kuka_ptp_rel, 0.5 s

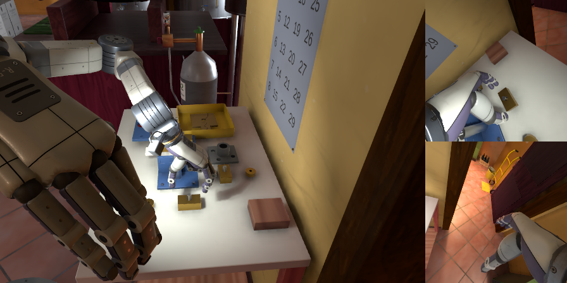R joints 97 13 -57 78 55 -106 52, 624 -35 398, 0 0 -100, 100 0 0, 96, tips 15 -12 123, 21 106 124, 4 106 125, -13 107 122, -28 104 102. L joints 69 70 -79 113 51 -75 74, 523 356 71, -12 -6 -99, -89 -43 13, 69, tips 15 -5 125, 24 -89 125, 6 -89 125, -10 -40 66, -22 -39 59. Torso joints 637. Base. Camera 785 -161 598, -30 77 -56, 92 38 3

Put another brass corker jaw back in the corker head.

R: PTP_REL {A1 -0.01, A2 -0.02, A3 -0.02, A4 -0.15, A5 -0.01, A6 0.08, A7 -0.09}
L: PTP_REL {A1 -0.80, A2 -0.86, A3 -0.30, A4 -0.58, A5 -0.87, A6 -0.28, A7 1.87}
L: GRIP(68.5)
